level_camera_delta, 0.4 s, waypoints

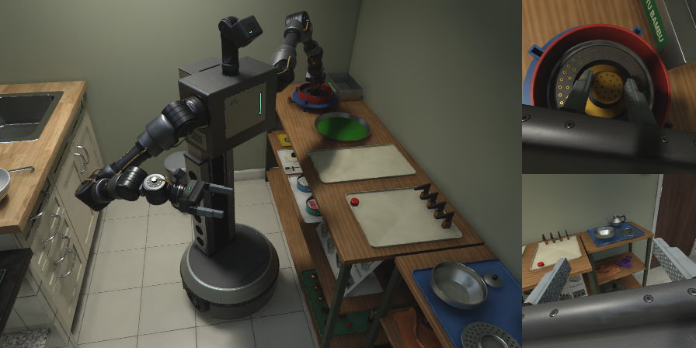R -90 734 799, 98 7 -17, -16 -14 -98, 110. L 355 931 2071, 19 76 62, 96 -1 -29, 43. Base. Camera 1061, 2 62 79, 100 -2 0

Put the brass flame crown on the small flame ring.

R500500500 L501516499500500501490
